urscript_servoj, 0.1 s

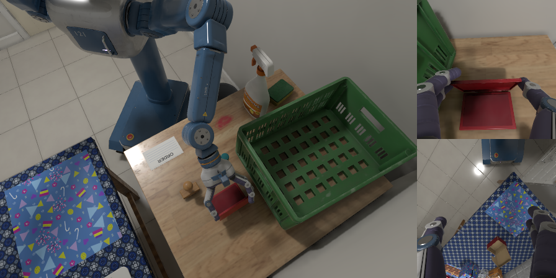R joints 155 0 45 0 -109 -90, 550 -225 1246, 0 0 -100, 0 100 0, 126, tips 0 -75 146, 12 74 147, -12 74 147. L joints 151 50 87 -108 -38 170, 632 633 950, 52 55 -65, 67 -74 -8, 97, tips 0 59 145, 12 -48 147, -12 -62 146. Torso joints 613. Camera 785 632 1690, -41 -15 -90, -24 97 -5
servoj([2.7041, 0.0003, 0.7860, -0.0002, -1.9031, -1.5709]) # right
rq_move(0) # right
set_thumb([0.000, -0.075, 0.146]) # right
set_index([0.012, 0.074, 0.147]) # right
set_middle([-0.012, 0.074, 0.147]) # right
servoj([2.6300, 0.8681, 1.5256, -1.8870, -0.6568, 2.9588]) # left
rq_move(59) # left
set_thumb([0.000, 0.059, 0.145]) # left
set_index([0.012, -0.048, 0.147]) # left
set_middle([-0.012, -0.062, 0.146]) # left
set_torso([0.613])

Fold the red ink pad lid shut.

servoj([2.7015, -0.0004, 0.7816, 0.0001, -1.9051, -1.5705]) # right
servoj([2.6734, 0.8776, 1.5592, -1.7463, -0.7059, 2.8444]) # left
rq_move(93) # left
set_thumb([0.000, 0.043, 0.146]) # left
set_index([0.012, -0.043, 0.148]) # left
set_middle([-0.012, -0.043, 0.148]) # left
